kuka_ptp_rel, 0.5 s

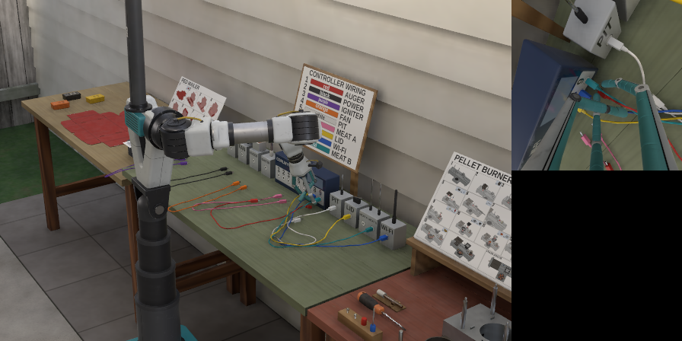R joints 98 33 -117 95 -110 56 68, 620 -92 48, 41 2 -91, -91 -6 -41, 46, tips 0 53 154, 15 9 199, -16 9 200. Torso joints 419. Base. Camera -908 -2318 1330, 46 80 -40, 87 -50 0

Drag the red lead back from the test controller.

PTP_REL {A1 5.16, A2 1.27, A3 -0.01, A4 9.53, A5 -0.24, A6 6.79, A7 12.52}
SET_torso({t1 -3.2})
